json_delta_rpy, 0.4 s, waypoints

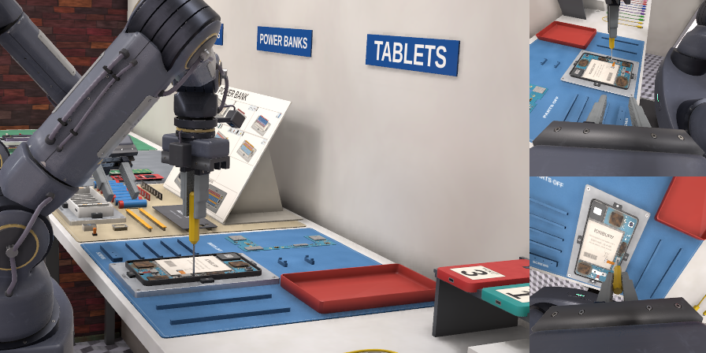R 385 -20 981, 1 0 -100, 45 -89 1, 15. L 316 186 972, 15 -76 -63, -98 -19 0, 40. Base. Camera -86 -1355 1301, 40 90 -18, 92 -40 4

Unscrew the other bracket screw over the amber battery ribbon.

{"right": {"position": {"x": 1.0, "y": -0.9, "z": 4.3}, "rotation": {"roll": 0.3, "pitch": -0.1, "yaw": 7.0}, "grip": 0.00}, "left": {"position": {"x": 0.0, "y": 0.0, "z": -0.1}}, "base": {"forward": -0.1, "left": 0.0, "turn_left": 0.0}}
